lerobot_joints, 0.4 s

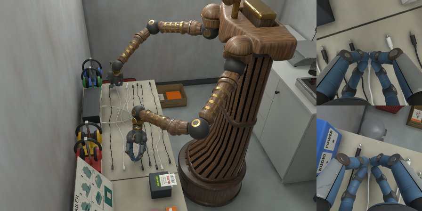R joints 40 84 -115 81 60 -80 -99, 788 -402 48, 14 -48 -87, -85 38 -35, 15, tips 0 -16 177, 16 0 177, 1 19 177, -18 -2 177. L joints 54 73 -107 101 45 -95 -99, 684 406 48, 14 48 -87, 86 38 35, 12, tips 0 15 177, 12 0 177, 2 -16 178, -16 3 178. Torso joints 416. Base. Camera 723 1539 1381, -12 -76 -63, -99 15 1
{"right_j1.pos": 39.5, "right_j2.pos": 83.5, "right_j3.pos": -114.9, "right_j4.pos": 81.1, "right_j5.pos": 59.9, "right_j6.pos": -80.3, "right_j7.pos": -99.5, "right_grip.pos": 8, "right_thumb_x.pos": 0.0, "right_thumb_y.pos": -16.2, "right_thumb_z.pos": 177.1, "right_index_x.pos": 15.7, "right_index_y.pos": 0.0, "right_index_z.pos": 176.5, "right_middle_x.pos": 1.0, "right_middle_y.pos": 18.8, "right_middle_z.pos": 177.1, "right_ring_x.pos": -17.6, "right_ring_y.pos": -1.6, "right_ring_z.pos": 177.5, "left_j1.pos": 54.1, "left_j2.pos": 72.8, "left_j3.pos": -106.9, "left_j4.pos": 101.0, "left_j5.pos": 44.9, "left_j6.pos": -95.2, "left_j7.pos": -98.8, "left_grip.pos": 6, "left_thumb_x.pos": 0.0, "left_thumb_y.pos": 15.5, "left_thumb_z.pos": 177.2, "left_index_x.pos": 12.4, "left_index_y.pos": 0.0, "left_index_z.pos": 176.7, "left_middle_x.pos": 2.4, "left_middle_y.pos": -15.8, "left_middle_z.pos": 178.2, "left_ring_x.pos": -16.4, "left_ring_y.pos": 2.8, "left_ring_z.pos": 178.2, "t1.pos": 415.7, "forward.pos": 0.0, "left.pos": 0.0, "turn_left.pos": 0.0}

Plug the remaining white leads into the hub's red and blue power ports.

{"right_j1.pos": 40.5, "right_j2.pos": 85.5, "right_j3.pos": -116.8, "right_j4.pos": 86.8, "right_j5.pos": 56.6, "right_j6.pos": -74.3, "right_j7.pos": -107.3, "right_grip.pos": 7, "right_thumb_x.pos": 0.0, "right_thumb_y.pos": -16.0, "right_thumb_z.pos": 177.2, "right_index_x.pos": 15.4, "right_index_y.pos": 0.0, "right_index_z.pos": 176.3, "right_middle_x.pos": -0.4, "right_middle_y.pos": 17.6, "right_middle_z.pos": 176.6, "right_ring_x.pos": -16.4, "right_ring_y.pos": -0.3, "right_ring_z.pos": 176.9, "left_j1.pos": 54.0, "left_j2.pos": 75.0, "left_j3.pos": -109.6, "left_j4.pos": 104.5, "left_j5.pos": 42.1, "left_j6.pos": -87.9, "left_j7.pos": -108.8, "left_grip.pos": 5, "left_thumb_x.pos": 0.0, "left_thumb_y.pos": 16.0, "left_thumb_z.pos": 177.1, "left_index_x.pos": 12.4, "left_index_y.pos": -0.3, "left_index_z.pos": 176.5, "left_middle_x.pos": -0.1, "left_middle_y.pos": -13.4, "left_middle_z.pos": 176.9, "left_ring_x.pos": -14.1, "left_ring_y.pos": 0.0, "left_ring_z.pos": 176.9, "t1.pos": 416.2, "forward.pos": 0.1, "left.pos": 0.0, "turn_left.pos": 0.0}
